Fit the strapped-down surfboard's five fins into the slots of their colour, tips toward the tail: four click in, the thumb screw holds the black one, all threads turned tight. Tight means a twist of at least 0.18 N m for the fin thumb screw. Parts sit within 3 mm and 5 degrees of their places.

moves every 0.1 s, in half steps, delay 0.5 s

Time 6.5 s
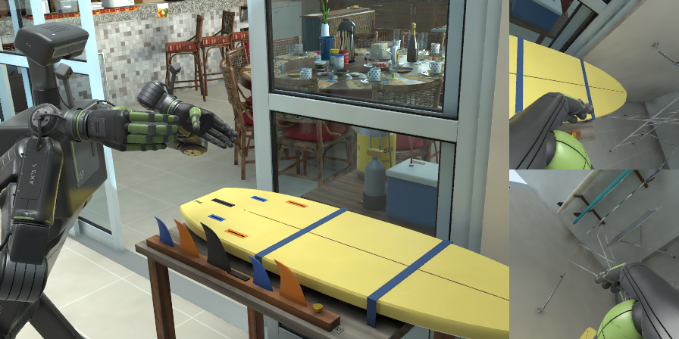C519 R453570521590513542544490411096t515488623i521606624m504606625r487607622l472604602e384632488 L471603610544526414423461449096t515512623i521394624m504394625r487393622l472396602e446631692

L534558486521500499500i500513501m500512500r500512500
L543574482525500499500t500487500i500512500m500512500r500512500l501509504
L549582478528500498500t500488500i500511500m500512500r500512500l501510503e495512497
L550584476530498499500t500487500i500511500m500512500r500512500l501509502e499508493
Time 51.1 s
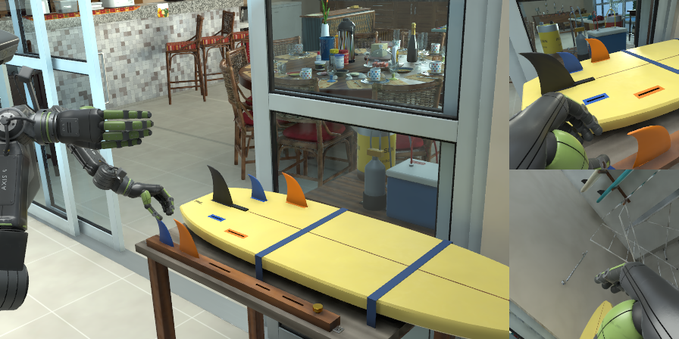C519 R436570529577513563564489424096t515488623i521606624m504606625r487607622l472604602e378633480 L418693683547582467423518438025t515473624i521433626m504433625r488433622l472431609e328620730

L498498499
Lt500495500i500506500m500505500r500505500l500505500
L497506501
L498516504500498500500t500495500i500506500m500505500r500506500
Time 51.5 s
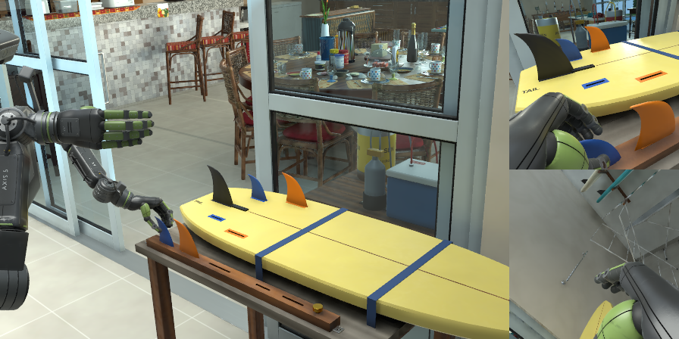C519 R436570529577513563564489424096t515488623i521606624m504606625r487607622l472604602e378633480 L416702683547582466423518438025t515473624i521433626m504433625r488433622l472431609e329626729

L498518504t500495500i500506500m500505500r500506500l500504500
L499514502t500496500i500506500m500505500r500506500l500504500
Lt500496500i500506500m500505500r500506500l500504500
Lt500495500i500507500m500505500r500506500l500504500
L497498501t500495500m500505500r500506500l500504500
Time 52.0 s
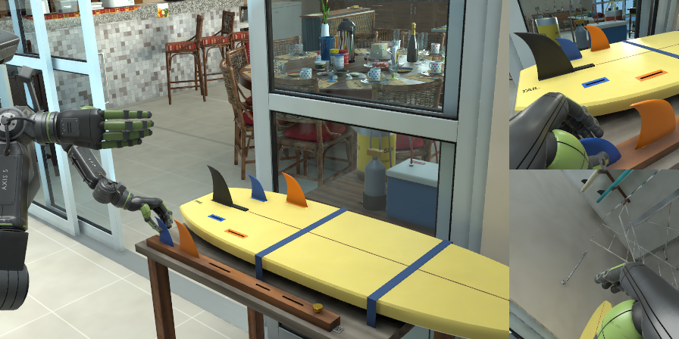C519 R436570529577513563564489424096t515488623i521606624m504606625r487607622l472604602e378633480 L416703683547582467423518438017t515469624i521438626m504437625r488437622l472435609e329626729

Lt500500499i500502499m500505500l500504500
Lt500496499i499506498m500500499r500506500l500509500
L498500499t500491497i499507497m500500499
L498498499t501485496i499507498m500500499l501506500
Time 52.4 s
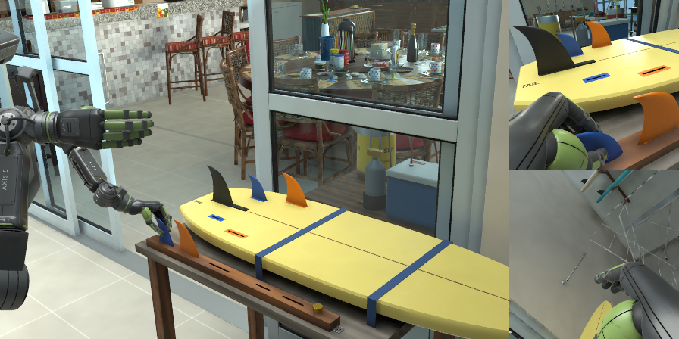C519 R436570529577513563564489424096t515488623i521606624m504606625r487607622l472604602e378633480 L416706684547582467424518438007t515465625i521444626m504443625r488444622l472440609e330628728

L498484499499502502500t501484495
L500462500
L502436501t501487495i499508497r500501499
L505418503t501488496
